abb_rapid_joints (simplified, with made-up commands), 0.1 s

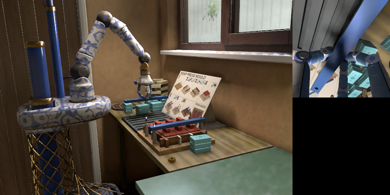R joints -12 25 -19 120 14 37 -104, 449 -29 118, 0 1 -100, 4 100 1, 20, tips 0 -26 146, 9 11 142, -8 11 141. Torso joints 542. Base. Camera -87 -1509 468, 33 92 -21, 94 -35 -4
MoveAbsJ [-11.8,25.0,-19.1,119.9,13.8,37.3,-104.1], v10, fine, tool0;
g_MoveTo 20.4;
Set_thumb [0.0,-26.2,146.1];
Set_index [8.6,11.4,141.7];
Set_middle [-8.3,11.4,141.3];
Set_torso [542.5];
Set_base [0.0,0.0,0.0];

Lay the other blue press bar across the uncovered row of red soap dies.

MoveAbsJ [-4.2,25.1,-19.1,118.4,12.6,38.3,-111.5], v400, fine, tool0;
g_MoveTo 5.8;
Set_thumb [0.0,-6.3,137.6];
Set_index [0.4,-0.5,134.9];
Set_middle [-0.8,0.5,134.6];
Set_base [0.0,0.1,0.0];
